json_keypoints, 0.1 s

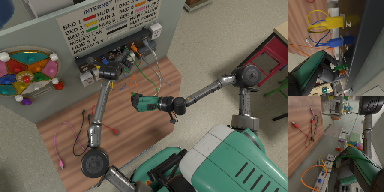R 499 47 294, 87 1 -50, 3 100 5, 2, tips 14 35 124, 17 59 125, 7 45 63, -10 43 56, -22 42 51. L 696 -25 353, 54 -84 -5, 2 -5 100, 4, tips 13 -36 123, 15 -65 125, 7 -45 63, -10 -43 56, -22 -42 51. Base. Camera 237 261 1099, 28 -29 -92, -55 -83 9
{"right": {"points": [395.3, 46.2, 353.8, 499.0, 35.8, 293.3, 499.5, 57.9, 294.4], "thumb": [14.3, 34.8, 124.0], "index": [16.7, 59.1, 125.2], "middle": [6.7, 44.7, 62.9], "ring": [-9.8, 43.4, 55.7], "little": [-22.1, 41.8, 50.8]}, "left": {"points": [631.0, 75.1, 358.4, 696.4, -26.0, 364.6, 696.0, -24.9, 340.4], "thumb": [13.0, -35.8, 122.6], "index": [15.1, -65.0, 125.3], "middle": [6.8, -45.2, 62.6], "ring": [-9.9, -43.0, 55.7], "little": [-22.0, -41.8, 50.8]}, "base": [0.0, 0.0, 0.000]}

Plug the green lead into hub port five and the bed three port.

{"right": {"points": [395.2, 46.3, 353.9, 498.9, 36.9, 293.4, 499.4, 56.9, 294.4], "thumb": [18.4, 63.7, 111.0], "index": [21.0, 31.1, 111.2], "middle": [6.7, 44.8, 62.9], "ring": [-9.9, 43.6, 55.6], "little": [-21.8, 41.9, 50.8]}, "left": {"points": [629.8, 76.4, 358.9, 695.3, -24.9, 369.1, 694.8, -23.3, 337.0], "thumb": [15.0, -27.8, 123.6], "index": [15.3, -66.6, 125.9], "middle": [6.8, -44.2, 69.6], "ring": [-9.9, -41.0, 61.7], "little": [-21.0, -39.8, 55.8]}, "base": [-0.2, 0.0, 0.000]}
